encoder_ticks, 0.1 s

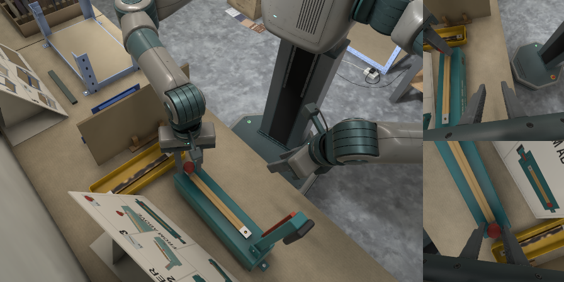R joints 87 9 -88 78 -93 91 -158, 652 28 108, 0 -1 -100, 73 -68 0, 39. L joints 98 59 -99 114 -66 67 -51, 524 219 172, -8 -47 -88, -99 17 0, 36. Torso joints 726. Base. Camera 962 344 862, -45 -35 -82, -64 77 2
3036,2152,1044,2939,984,3081,252,39,3166,2722,920,3343,1301,2812,1472,36,726,0,0,2048

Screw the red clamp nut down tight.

3035,2153,1046,2939,986,3079,249,0,3166,2722,920,3343,1301,2812,1472,36,726,0,0,2048
